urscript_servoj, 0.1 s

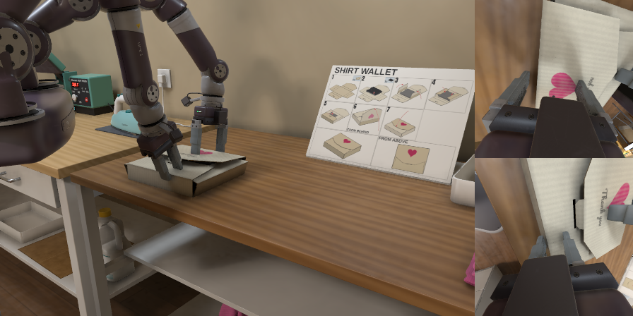R joints -44 37 34 100 2 -12 -84, 358 95 52, 26 24 -94, 76 55 35, 36. L joints 7 55 16 77 8 43 -69, 484 218 59, -17 -12 -98, -81 -54 21, 94. Torso joints 756. Base. Camera 235 -951 397, 26 92 -29, 96 -29 -4
servoj([-0.7650, 0.6424, 0.6015, 1.7453, 0.0270, -0.2066, -1.4657]) # right
rq_move(156) # right
servoj([0.1158, 0.9535, 0.2868, 1.3408, 0.1379, 0.7494, -1.2057]) # left
rq_move(0) # left
set_torso([0.756])
set_base([0.000, 0.000, 0.0000])

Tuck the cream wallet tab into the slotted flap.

servoj([-0.7644, 0.6454, 0.6009, 1.7427, 0.0243, -0.2032, -1.4626]) # right
rq_move(157) # right
servoj([0.1176, 0.9593, 0.2873, 1.3362, 0.1368, 0.7458, -1.2067]) # left
set_base([0.000, 0.000, 0.0002])
